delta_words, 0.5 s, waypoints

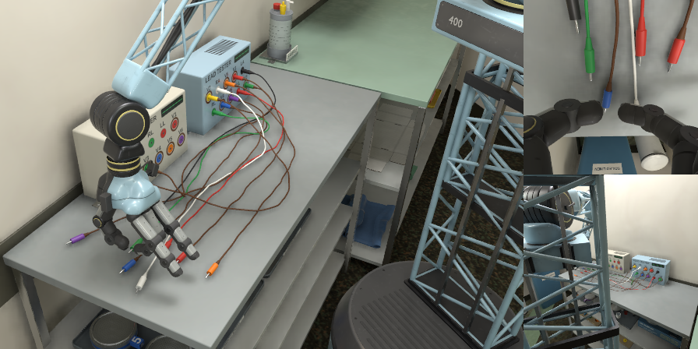R -229 748 793, 0 99 -14, 90 -6 -43, 16, tips 0 -21 158, 30 123 158, 0 18 160, -30 125 157. Base. Camera 790, 2 57 82, 100 -4 0

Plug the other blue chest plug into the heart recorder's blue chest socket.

R right 1 down 42 away 2 tipaway 0 open 1t500500500i500502498m500499500r500501499 B500500500
